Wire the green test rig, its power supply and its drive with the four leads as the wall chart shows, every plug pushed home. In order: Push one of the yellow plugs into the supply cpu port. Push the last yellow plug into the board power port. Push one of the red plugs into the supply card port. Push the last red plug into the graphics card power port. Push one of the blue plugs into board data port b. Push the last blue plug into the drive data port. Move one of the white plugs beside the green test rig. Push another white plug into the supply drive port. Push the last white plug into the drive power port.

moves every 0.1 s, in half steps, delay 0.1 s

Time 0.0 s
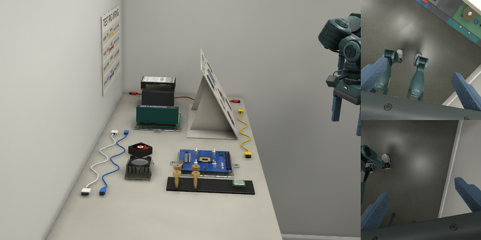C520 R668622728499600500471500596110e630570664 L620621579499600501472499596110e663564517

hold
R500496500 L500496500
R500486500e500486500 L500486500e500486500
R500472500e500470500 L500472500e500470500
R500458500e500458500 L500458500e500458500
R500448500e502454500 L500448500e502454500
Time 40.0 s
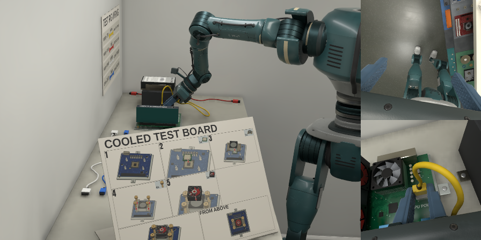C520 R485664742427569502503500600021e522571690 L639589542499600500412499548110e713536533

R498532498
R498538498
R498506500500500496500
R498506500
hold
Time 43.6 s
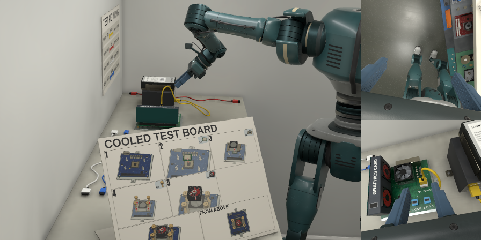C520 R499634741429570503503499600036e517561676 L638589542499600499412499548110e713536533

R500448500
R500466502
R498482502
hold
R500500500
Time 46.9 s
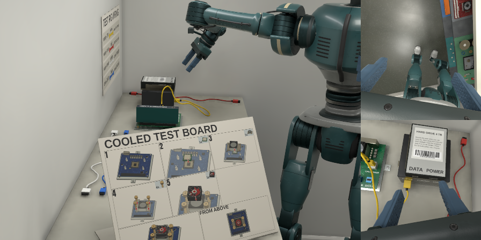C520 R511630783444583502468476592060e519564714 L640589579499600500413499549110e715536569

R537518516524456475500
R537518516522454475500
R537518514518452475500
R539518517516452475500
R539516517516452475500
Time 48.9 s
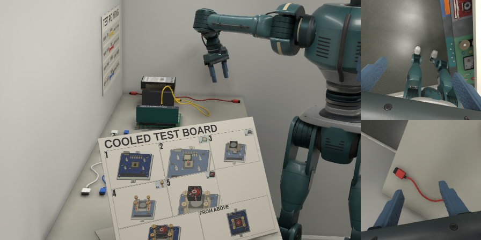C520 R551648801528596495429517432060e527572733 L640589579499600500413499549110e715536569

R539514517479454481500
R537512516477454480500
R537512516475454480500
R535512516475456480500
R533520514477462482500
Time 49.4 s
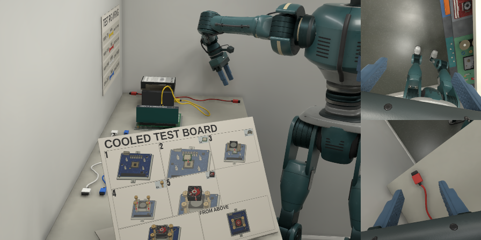C520 R562651805548587493468510406060e532576740 L640589579499600500413499549110e715536569

R527526512479468487500
R516532507487480491500
R506534502
R500524500
R500508500500500500500
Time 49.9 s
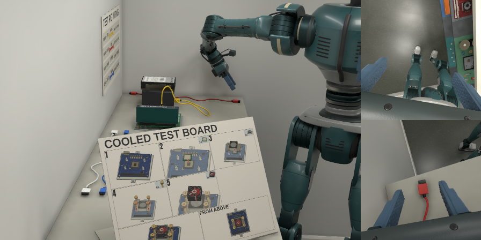C520 R566659807557582493487500401060e537580744 L640589579499600500413499549110e715536569

hold
hold
R506522500500502500477
R510546501500504500500
R512556501500506500500
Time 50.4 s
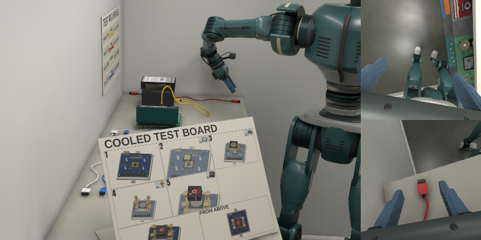C520 R567664807557582492486500401051e539582746 L640589579499600500413499549110e715536569

R510552501500506502500
R508544501
R504534500
R500518500
hold
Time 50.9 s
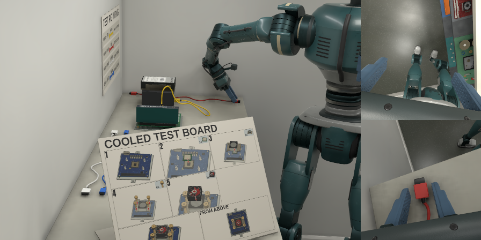C520 R569674807556582490483499401037e544588749 L640589579499600500413499549110e715536569

hold
R498502500
R498504500500500500463
hold
hold
hold
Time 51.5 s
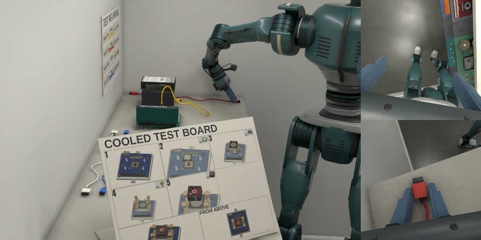C520 R569674807556582490483499401022e544589749 L640589578499600500413499549110e715536569

hold
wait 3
R502486500502500500500
R504466498502502500500
R515440489508508503500
R533426478514518505500
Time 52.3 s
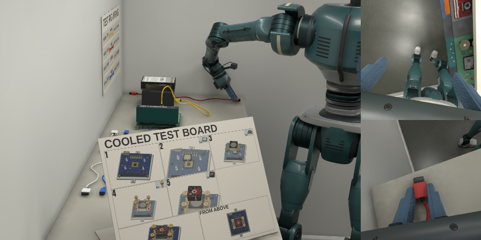C520 R569669807556582490482501402021e540583747 L640589579499600499413499549110e715536569

R554432467521530511500
R575444461525542514500
R585452457527548516500
R585454457525550516500
R583454457523552518500
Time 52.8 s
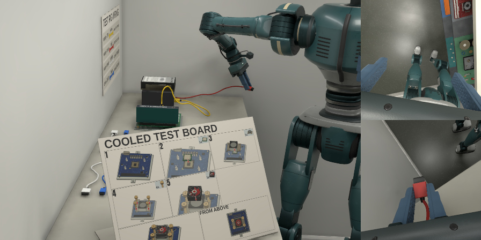C520 R586653798542590493450516415021e532575740 L640589579499600499413499549110e715536569

R583454457521552517500
R583454457519552517500
R581456457517552517500
R579456457515554517500
R567460460513554517500
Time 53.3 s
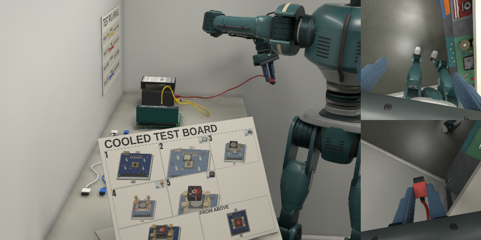C520 R606642789525597493417518447021e536574744 L640589579499600499413499549110e715536569

R532472468511554519500
R489490479511554519500
R442510492507556518500
R408522502505554518500
R391526505503554520500
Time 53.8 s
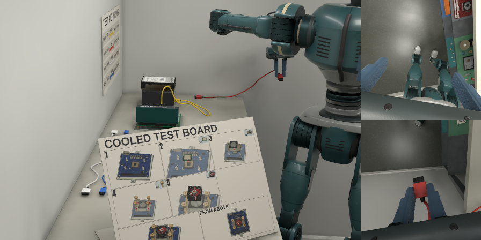C520 R607637782503600495400503502021e539573747 L640589579499600500413499549110e715536569

R389528505501554520500
R389528505499556520500
R389528505497556520500
R389526505495554522500
R389526507493554522500
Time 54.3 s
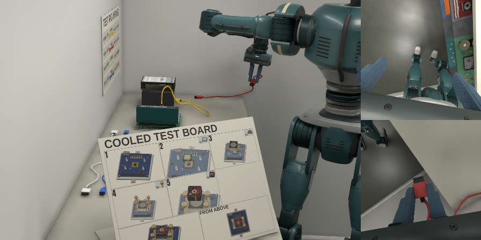C520 R578645783483599497414487550021e530572737 L640589579499600500413499549110e715536569

R389526507491554521500
R389526507489554521500
R391526505486552523500
R391524505484552523500
R391524507482552523500
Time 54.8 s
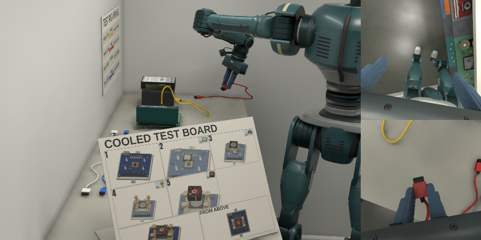C520 R548652784463593499451481585021e525571729 L640589579499600500413499549110e715536569

R389524505480550523500
R393524505478548523500
R395526505477544521500
R405532506481536517500
R422536505487524513500
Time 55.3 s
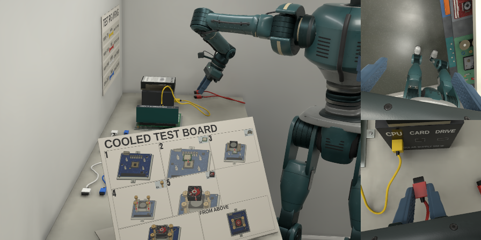C520 R519658785446584501495496600021e524571726 L640589579499600500413499549110e715536569

R444534504493514508500
R462528502
R482516501
hold
hold
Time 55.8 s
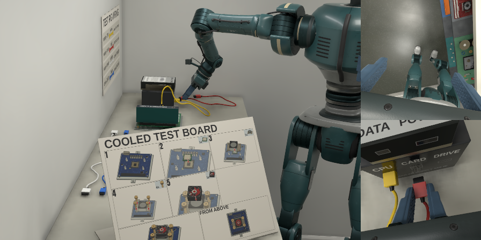C520 R508665785442581502504500600021e524572728 L640589579499600500413499549110e715536569

hold
hold
hold
hold
hold
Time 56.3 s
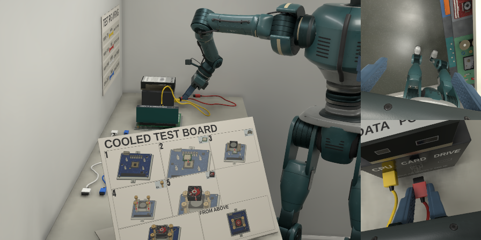C520 R508665785442581502503500600021e524572728 L640589579499600500413499549110e715536569

hold
hold
hold
hold
hold
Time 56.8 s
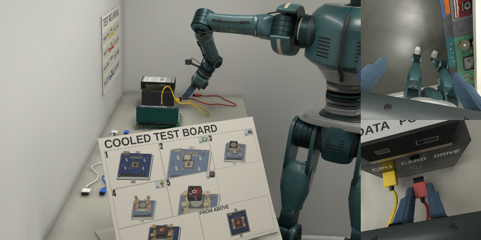C520 R508665785442581502503500600021e524572728 L640589579499600500413499549110e715536569

hold
hold
hold
hold
R498500500
R494498502
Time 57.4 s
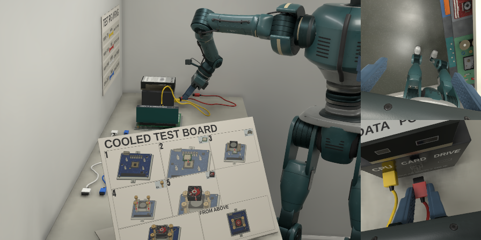C520 R508665785442581502503500600021e524572728 L640589579499600500413499549110e715536569

R490496501
R490496501
R490496501500502500500
R490496501
R490496501
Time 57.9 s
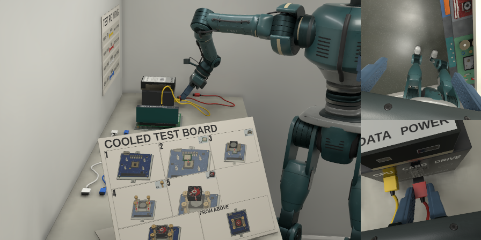C520 R505664785442581502504500600021e524571727 L640589579499600500413499549110e715536569

R490498501
R488500501
R488500501
R488500501
R486500501
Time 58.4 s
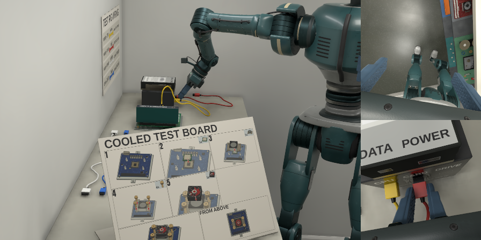C520 R503664785442582502504500600021e524571727 L640589579499600500413499549110e715536569

R482500501500500502500
R478502501
R476502502
R474502502
R470502502
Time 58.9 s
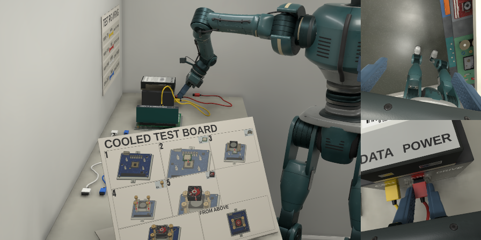C520 R502664785443582501504501600021e524571727 L640589578499600500413499549110e715536569

R466502504
R462502504
R464502504
R460502503
R496504502500500500500
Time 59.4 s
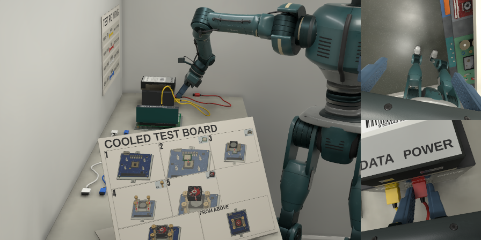C520 R501664785444583501504501600021e524571727 L640589578499600500413499549110e715536569

hold
hold
hold
hold
hold
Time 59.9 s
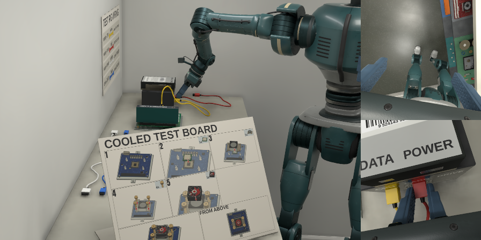C520 R501664785444583501504501600021e524571727 L640589579499600500413499549110e715536569

R500504500
R504504500
hold
hold
R500500500500500500500
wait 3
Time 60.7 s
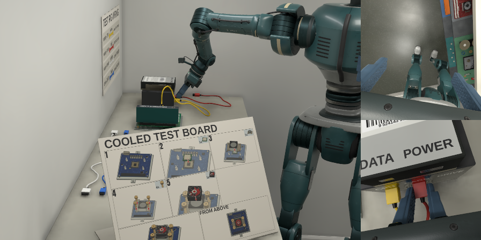C520 R501664785443582501504501600021e524571727 L640589579499600500413499549110e715536569

R500500500500500500515
hold
hold
hold
R502498500
R510484501500500498500
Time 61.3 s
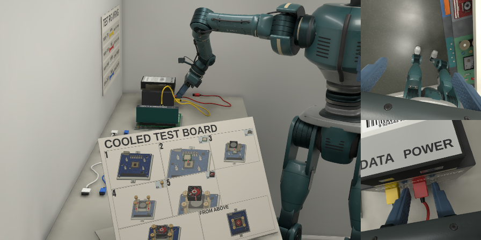C520 R501664785443582501504501600036e524571727 L640589579499600500413499549110e715536569

R522464501
R536450506508492495500
R547444515519482491492
R550454525529472486500
R550472531535466482500
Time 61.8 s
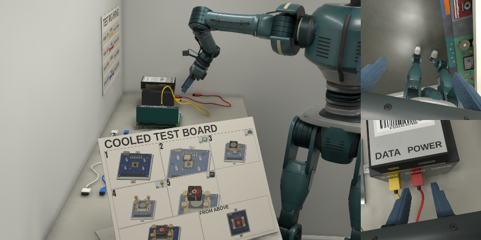C520 R509653788448585505495492600028e521569721 L640589579499600500413499549110e715536569

R550486535535462480500
R550492535535460478500
R550496535536460476500
R548498535534460476500
R548500535532460474500
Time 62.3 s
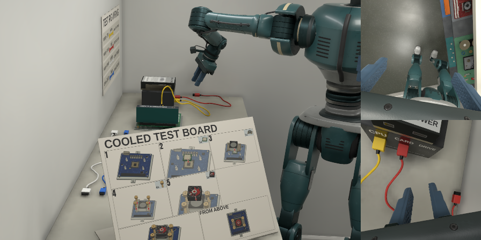C520 R522650797460590518458465583028e522569723 L640589579499600500413499549110e715536569

R550500535532458472500
R550500533530458472500
R548500533528458472500
R548500533526460470500
R548502533526458468500
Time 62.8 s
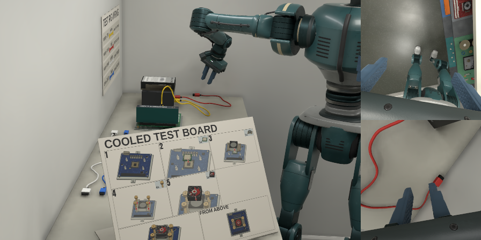C520 R535650807473591531422460549028e523570726 L640589579499600500413499549110e715536569

R550510535524458466500
R550522535522460465500
R548536533520460465500
R548550533520460463500
R544560531518464467500
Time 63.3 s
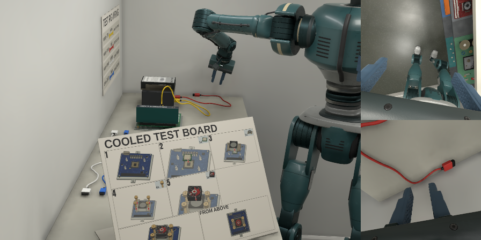C520 R548656816487589544402482508028e527573732 L640589579499600500413499549110e715536569

R536564524514470471500
R523558516507480480500
R510546507503490490500
R502528500
hold
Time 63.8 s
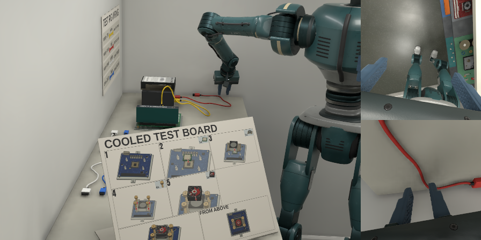C520 R555670821494586550401500488028e532577740 L640589579499600500413499549110e715536569

hold
hold
hold
R500500500500500500494
R498504500
R496508500
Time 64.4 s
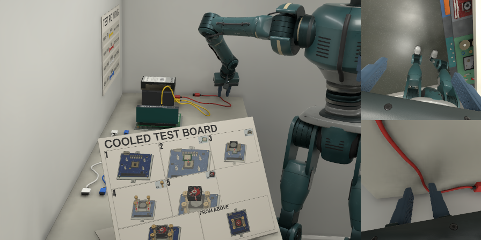C520 R555671821494586550401500488022e532577740 L640589579499600500413499549110e715536569

R496510500
R498510500
R498510500
R500508500
R500506500
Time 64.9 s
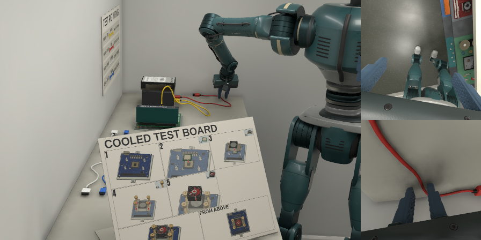C520 R554673821494586550401500488022e533578740 L640589579499600500413499549110e715536569

R500506500
R500506500
R500500500
hold
hold
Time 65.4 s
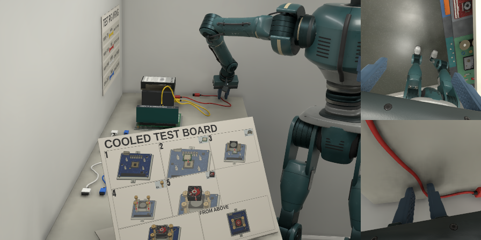C520 R554674821494586550401500488022e533578741 L640589579499600500413499549110e715536569

hold
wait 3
R500498500502500500478
hold
R500498500500500500500
hold
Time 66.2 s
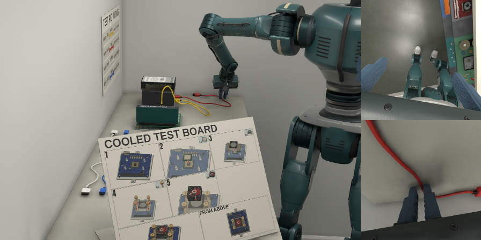C520 R554673821494586551401500489004e533578740 L640589579499600500413499549110e715536569

hold
hold
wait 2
R509496485500496500500
R516490469500490500500
R523492457500486500500
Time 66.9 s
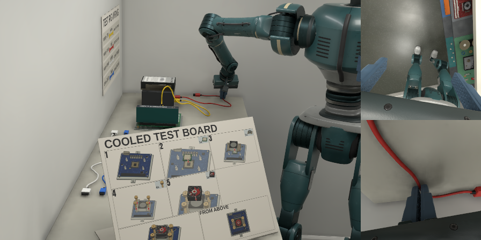C520 R555673819493586550401500486003e532577739 L640589579499600499413499549110e715536569

R525496452498484500500
R527498450498484500500
R527498450500484500500
R529500448500484500500
R527500448498484500500
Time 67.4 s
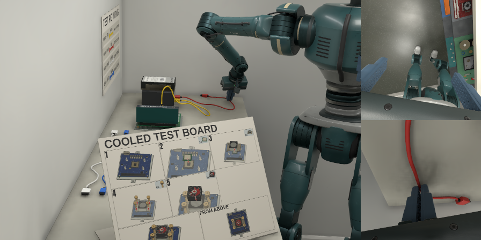C520 R562671806486586549404500472003e530576737 L640589579499600499413499549110e715536569

R523502453498486500500
R521504461498488500500
R518508467498488500500
R514508473498490500500
R507506484
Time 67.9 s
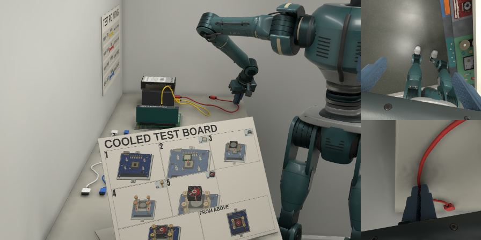C520 R568672795480586546408500461003e531577738 L640589579499600500413499549110e715536569

hold
hold
R500500500
R500500500500500500521
hold
hold
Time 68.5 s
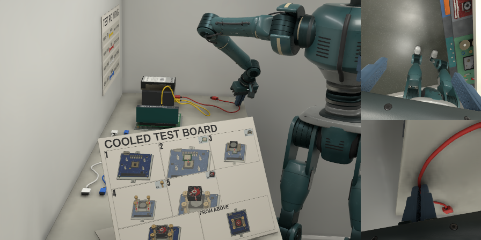C520 R569673794480587546409500460012e531577738 L640589579499600500413499549110e715536569

hold
R502496500
R504480494
R505460488500498500500
R496446494502490504500
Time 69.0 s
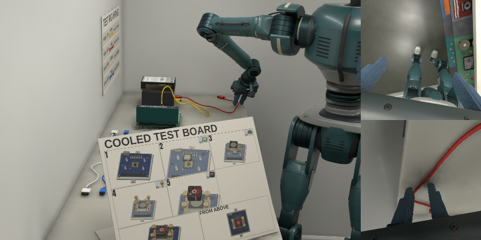C520 R570670793480587545409500459024e530576736 L640589579499600500413499549110e715536569

R486442507503480508536
R470456530507466514500
R457474549513458519500
R452484559517454521500
R452484561519454521500
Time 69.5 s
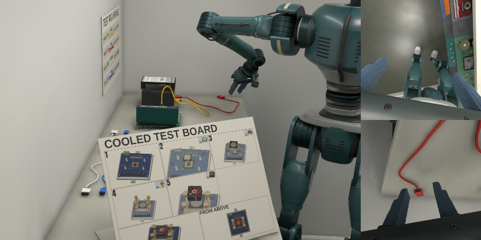C520 R562659800458580543423494436050e533577740 L640589579499600500413499549110e715536569

R452482559523456522500
R454484557525460522500
R459494549523466520500
R467506540519474515500
R480520523513484511500
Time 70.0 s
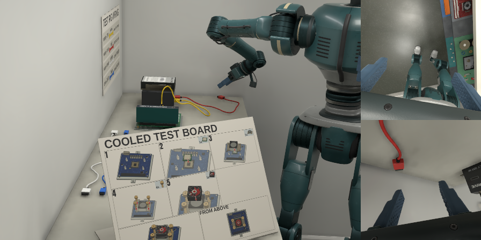C520 R550656814430562537452498412060e544582750 L640589579499600500413499549110e715536569

R491528509
R498520502
R500508500
hold
hold
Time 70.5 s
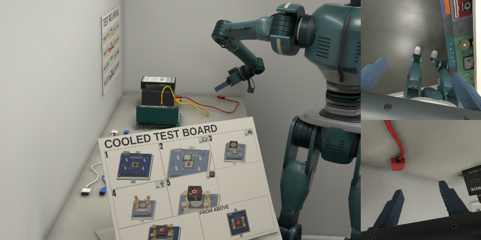C520 R549660816426557536456500410060e546585752 L640589579499600500413499549110e715536569

R509518513500504500484
R516534527500508500500
R520544531500508500500
R516544527502508500500
R511540517
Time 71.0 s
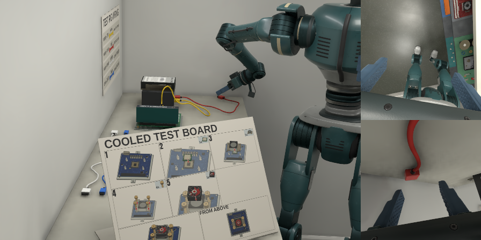C520 R552668822428557540452500413059e553590755 L640589579499600500413499549110e715536569

R504532506
R498522504
R500508500
hold
hold
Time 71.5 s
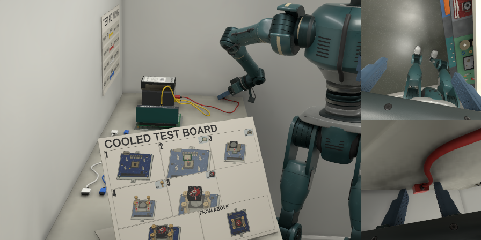C520 R553672823428557541450500413044e555592756 L640589579499600500413499549110e715536569

hold
hold
R500502500498500498460
R500502500498500498460
R502502502500500498461
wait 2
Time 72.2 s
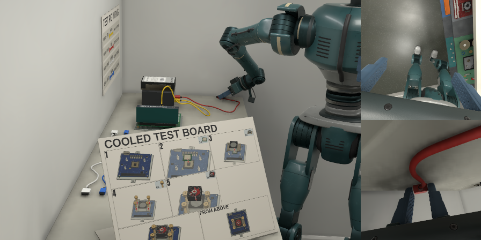C520 R553672823429557540451500413021e555592756 L640589579499600500413499549110e715536569

hold
hold
hold
R496480498
R491456491
R481432481500500494500
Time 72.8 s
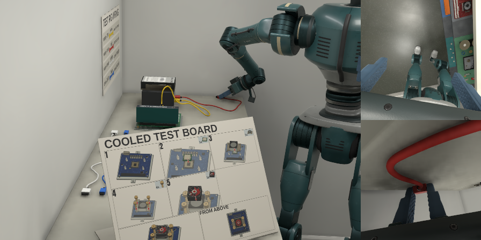C520 R552670822429558541451500413021e552589755 L640589579499600499413499549110e715536569

R474418468499500488500
R467412450497498480500
R462412433496496474500
R457416421496496468500
R455422415494494464500
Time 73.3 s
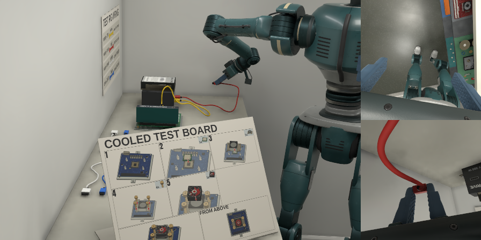C520 R544648810439570539452507412021e529574736 L640589579499600499413499549110e715536569

R452436409493494461500
R448452402491494457500e439468356
R445470394491492455500
R445486390489490453500
R443496388487490453500
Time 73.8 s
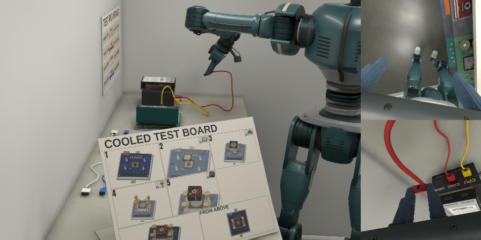C520 R531635783468590530463518409021e516565698 L640589579499600499413499549110e715536569

R443500390487490453500
R443502390487490453500
R443502388485490453500e517512397
R443500388483490455500e519520417 Le500502500
R445500390483492455500
